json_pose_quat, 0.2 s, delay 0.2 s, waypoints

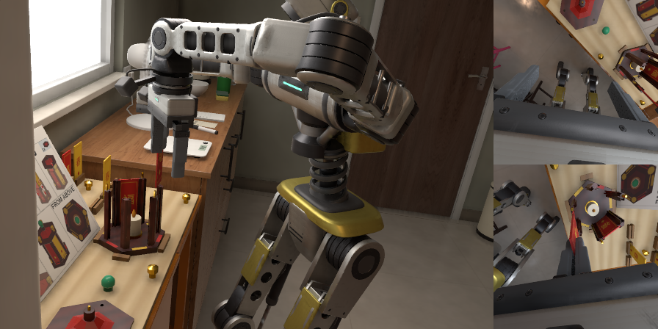R 342 -171 1006, 0 0 -100, 86 -52 0, 2. L 416 89 1073, 0 0 -100, 0 -100 0, 110. Base. Camera 681 840 1373, -47 -81 -35, -88 45 12
{"right": {"position": [0.342, -0.171, 1.006], "rotation": [0.000, -0.871, -0.491, 0.001], "gripper": 0.002}, "left": {"position": [0.416, 0.089, 1.073], "rotation": [0.000, 1.000, 0.000, 0.000], "gripper": 0.110}, "base": [0.000, 0.000, 0.000]}

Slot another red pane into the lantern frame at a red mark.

{"right": {"position": [0.342, -0.170, 0.986], "rotation": [0.000, -0.873, -0.487, 0.002], "gripper": 0.000}, "left": {"position": [0.417, 0.088, 1.073]}}
